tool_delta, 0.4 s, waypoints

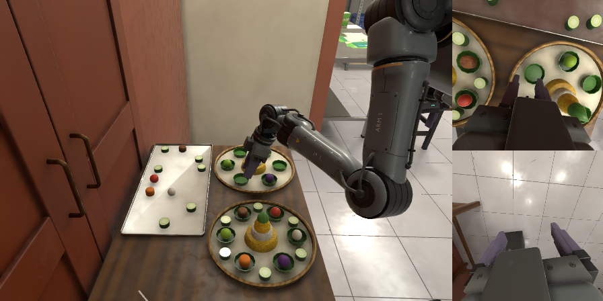R 818 611 1111, 0 100 0, 97 0 24, 94. L 70 588 771, -33 94 1, 1 -1 100, 35. Base. Camera 1462, 0 55 83, 100 0 0

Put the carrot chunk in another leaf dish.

R501499500 L653476553502490495504 B500500500
